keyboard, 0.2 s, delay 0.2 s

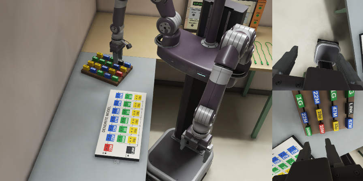R -63 1105 1487, 2 100 0, 47 0 88, 37. L 280 1015 749, 0 100 0, -80 0 60, 94. Base. Camera 1270, 3 67 74, 100 -4 0

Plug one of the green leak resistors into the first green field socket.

R> a3 f31 s7
